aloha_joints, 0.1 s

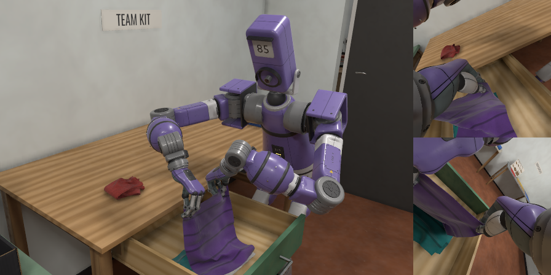R joints 112 37 -79 90 95 -57 -46, 583 -49 882, 26 -1 -97, 2 100 0, 0, tips 18 41 125, 21 50 126, 7 46 124, -12 47 122. L joints 90 21 -57 107 85 -88 -12, 389 -46 866, -23 9 -97, 4 100 9, 0, tips 14 -49 124, 23 -55 126, 5 -52 128, -13 -47 122. Torso joints 336. Base. Camera 1351 531 1491, -78 -53 -35, -57 82 3
[1.563, 0.373, -1.001, 1.874, 1.489, -1.531, -0.201, 0.00, 0.014, -0.049, 0.124, 0.023, -0.055, 0.126, 0.005, -0.052, 0.128, -0.013, -0.047, 0.122, 1.957, 0.652, -1.383, 1.571, 1.662, -0.998, -0.803, 0.00, 0.018, 0.041, 0.125, 0.021, 0.050, 0.126, 0.007, 0.046, 0.124, -0.012, 0.047, 0.122, 0.336, 0.000, 0.000, 0.000]

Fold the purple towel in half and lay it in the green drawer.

[1.567, 0.350, -1.044, 1.848, 1.466, -1.491, -0.203, 0.00, 0.019, -0.082, 0.106, 0.019, -0.031, 0.115, 0.005, -0.037, 0.119, -0.013, -0.047, 0.122, 1.945, 0.683, -1.402, 1.570, 1.681, -0.976, -0.844, 0.00, 0.020, 0.075, 0.106, 0.019, 0.029, 0.115, 0.005, 0.037, 0.120, -0.012, 0.047, 0.122, 0.336, 0.000, 0.000, 0.000]
